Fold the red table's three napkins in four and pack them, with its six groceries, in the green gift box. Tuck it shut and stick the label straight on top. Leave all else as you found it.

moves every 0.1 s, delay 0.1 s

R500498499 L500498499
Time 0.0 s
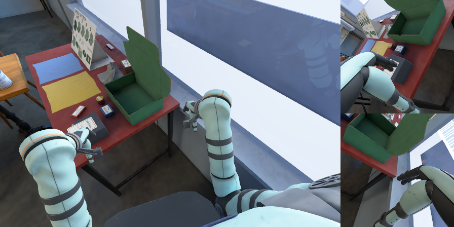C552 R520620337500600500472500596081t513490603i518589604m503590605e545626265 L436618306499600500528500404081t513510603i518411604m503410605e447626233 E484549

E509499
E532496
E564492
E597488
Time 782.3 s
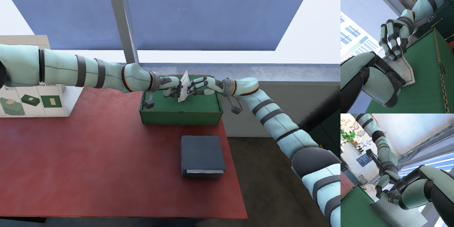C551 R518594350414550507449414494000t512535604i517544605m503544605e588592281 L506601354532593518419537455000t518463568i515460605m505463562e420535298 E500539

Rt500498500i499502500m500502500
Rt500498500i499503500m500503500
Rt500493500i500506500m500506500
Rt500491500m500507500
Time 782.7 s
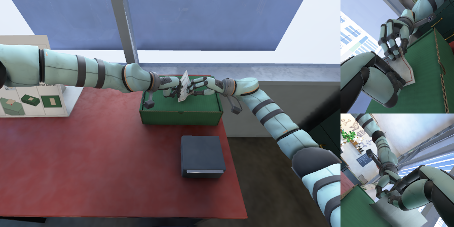C551 R518594350414550507449414494001t512533604i516547605m503547605e588592281 L506601354532593518419537455000t518463568i515460605m505463562e420535298 E500539

Rt500490500i501505500
Rt501491501i502503501
Rt501493501
R500498499
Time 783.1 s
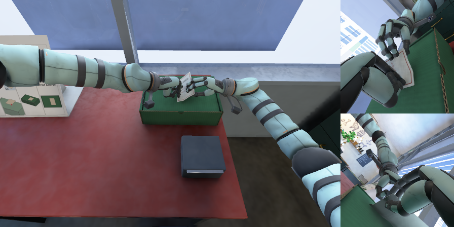C551 R518594350414550507449414494016t512524604i517552605m503553605e588592281 L506601354532593518419537455000t518463568i515460605m505463562e420535298 E500539

R500497499t500498500
Rt500501500 L500499499
R501497498
R503496498t500503500
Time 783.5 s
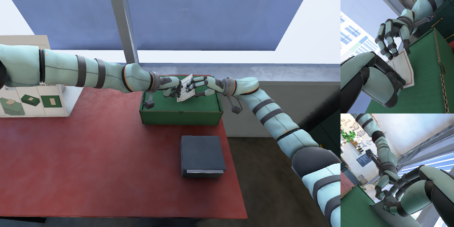C551 R518594350414550507449414494020t513520605i518553605m503553605e588592282 L506602354532593518419537455000t518463568i515460605m505463562e420535298 E500539

R505496499t500503500 L500499498
R506496499t500503500
R506496498t500503500
R506496498 L500499499
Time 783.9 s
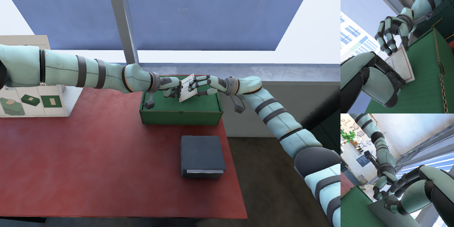C551 R520593350414550507449414494017t513524605i518553605m503553605e589592281 L506602353532593518419537455000t518463568i515460605m505463562e420535298 E500539

R507495498
R508494498t499501500
R508494497 L500499499
R509494497
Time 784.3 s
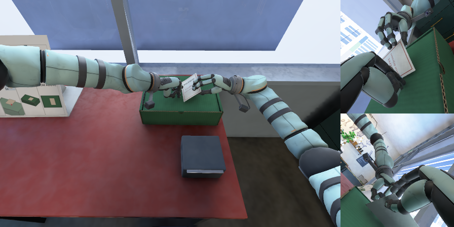C551 R524591350414550507449414494015t513525605i518553605m503553605e591591281 L506602354532593518419537455000t518463568i515460605m505463562e420535298 E500539

R509494498 L500499498
R510493498
R510492497 L499499499
R511491496 L499499499
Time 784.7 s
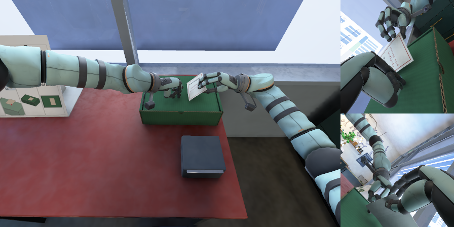C551 R528589349414551507449414494015t512526605i518553605m503553605e594590280 L506602353532593518419537455000t518463568i515460605m505463562e421536298 E500539

R511490496
R509491497
R506494498t500499500
hold
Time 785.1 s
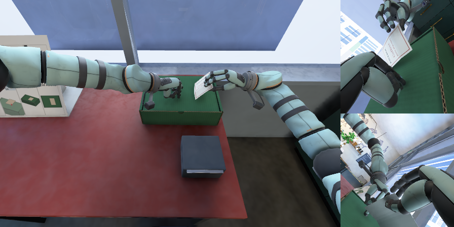C551 R533586348414550507449414494015t512526605i518553605m503553605e597588279 L506602354532593518419537455000t518463568i515460605m505463562e420536299 E500539

hold
R499498498
L500499498
hold
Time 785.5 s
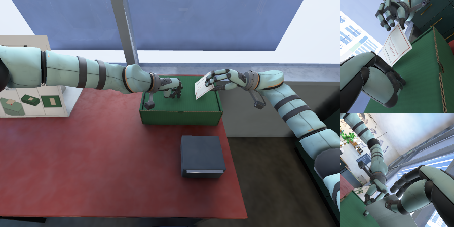C551 R533586348414550507449414494016t512525605i518553605m503553605e598588279 L506602354532593518419537455000t518463568i515460605m505463562e420536298 E500539

hold
Rt501501500i500497500m500498501 L498496500
Ri500495500m500496501 L495493501
Rt500501500i500494500m500496500 L493489502
Ri500494500m500494500 L491487502
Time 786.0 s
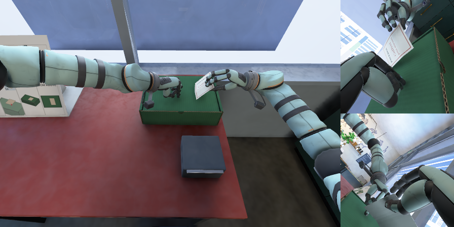C551 R533586348414550507449414494014t513525605i518551606m503552606e598588278 L505601354532593518419537455000t518463568i515460605m505463562e420535298 E500539

Ri500494500m500494500 L490487502
Ri500494500 L490487503
Rt500501500m500496500 L489488504
Rt501506498i500497498m501499498 L489490504
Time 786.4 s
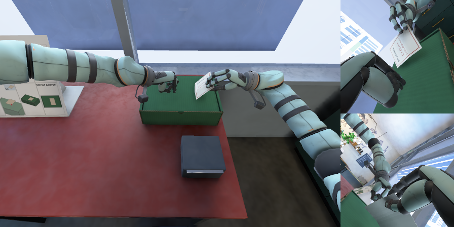C551 R533586348414550507449414494008t513526605i518545606m503546606e598588279 L502597355532593518419537455000t518463568i515460605m505463562e417533297 E500539

Rt501513497i499494497m501498498 L488491504
Rt502518494i499491495m501496497 L488491504
Rt501515494 L488491504
Rt502515494i499489495m500495498 L488492504
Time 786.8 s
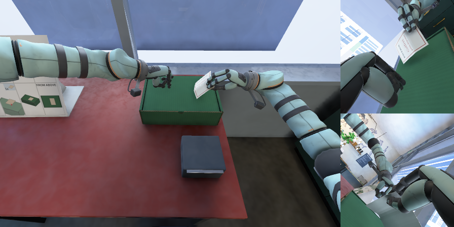C551 R533586348414550507449414494000t513532603i517541604m504543604e598588278 L497593358532593518419537455000t518463568i515460605m505463562e413532295 E500539

L489495503
Rt502513495m500495498 L492496502
Rt502514495i500489495 L496497501
hold
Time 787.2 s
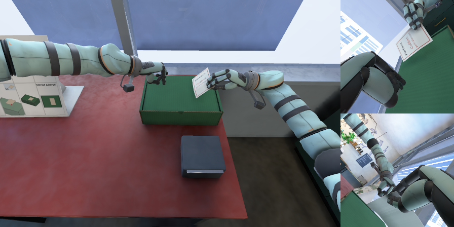C551 R533586348414550507449414494000t513533603i516540604m504542604e598588279 L492591360532593518419537455000t518463568i515460605m505463562e411533294 E500539

hold
hold
R496497499500500498500
R492496500500500497500
